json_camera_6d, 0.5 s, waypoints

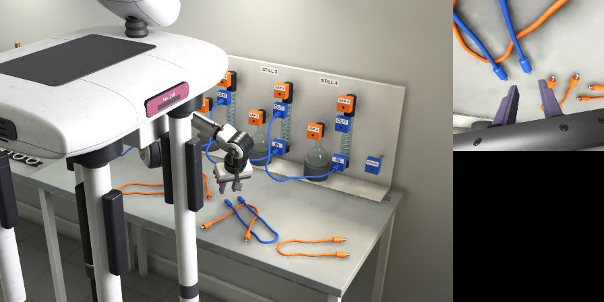R 5 121 1871, -16 62 77, -94 15 -31, 32. Base. Camera 999, 1 -90 -44
{"arm": {"position": [0.005, 0.121, 1.871], "rotation": [0.307, 0.770, -0.559, -0.939, 0.149, -0.310], "gripper": 0.032}, "base": [0.000, 0.000, 0.000]}

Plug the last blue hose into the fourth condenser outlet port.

{"arm": {"position": [0.007, 0.165, 1.881], "rotation": [0.374, 0.736, -0.564, -0.912, 0.182, -0.367], "gripper": 0.032}, "base": [0.000, 0.000, 0.000]}
